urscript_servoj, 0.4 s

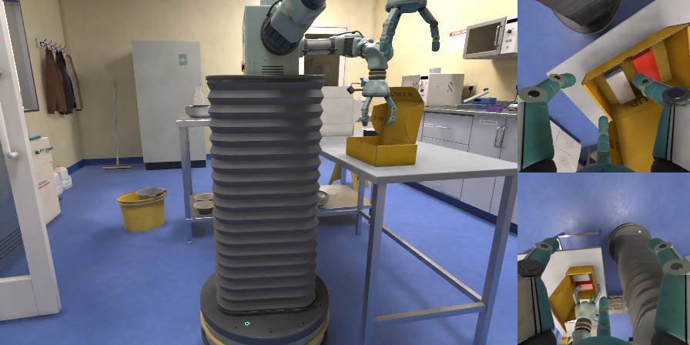R joints 142 67 -116 126 -103 119 46, 334 -330 1179, 0 0 -100, -87 50 0, 138, tips 0 -77 146, 66 39 147, -67 39 147. L joints 94 8 -103 105 -117 91 165, 409 -35 961, 0 0 -100, -10 100 0, 92, tips 0 55 147, 47 -27 146, -46 -27 147. Torso joints 421. Base. Camera -108 -1169 1071, 7 97 -25, 100 -8 -1
servoj([2.4708, 1.1644, -2.0272, 2.2024, -1.7903, 2.0799, 0.8005]) # right
rq_move(7) # right
set_thumb([0.000, -0.077, 0.146]) # right
set_index([0.066, 0.039, 0.147]) # right
set_middle([-0.067, 0.039, 0.147]) # right
servoj([1.6385, 0.1396, -1.8064, 1.8331, -2.0411, 1.5945, 2.8817]) # left
rq_move(89) # left
set_thumb([0.000, 0.055, 0.147]) # left
set_index([0.047, -0.027, 0.146]) # left
set_middle([-0.046, -0.027, 0.147]) # left
set_torso([0.421])
set_base([0.000, 0.000, 0.0000])

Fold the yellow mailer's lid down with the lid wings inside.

servoj([2.4711, 1.1646, -2.0267, 2.2040, -1.7901, 2.0799, 0.8016]) # right
rq_move(25) # right
set_thumb([0.000, -0.068, 0.146]) # right
set_index([0.059, 0.035, 0.147]) # right
set_middle([-0.060, 0.035, 0.147]) # right
servoj([1.6660, 0.2016, -1.7920, 1.9019, -2.0431, 1.5880, 2.8741]) # left
rq_move(99) # left
set_thumb([0.000, 0.051, 0.147]) # left
set_index([0.042, -0.025, 0.147]) # left
set_middle([-0.043, -0.024, 0.147]) # left
set_base([0.000, 0.000, -0.0001])
